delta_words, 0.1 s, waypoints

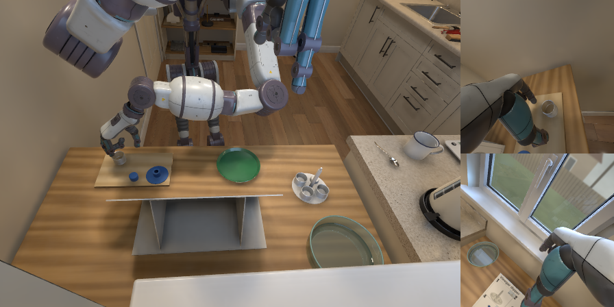R 80 159 330, 0 100 0, 28 0 -96, 83, tips 21 -14 152, 22 125 154, 9 55 93. L -356 667 579, 1 100 1, 85 -1 52, 47, tips 21 -11 153, 21 -104 155, 9 -55 93. Base. Camera 761, 5 76 65, 100 -6 0

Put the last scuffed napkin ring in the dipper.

R right 1 tipaway 0 open 1t500500500i500504498m500500499 L left 39 down 1 away 3 tipaway 0 close 1t500500500i500500500m500500500 B500500500
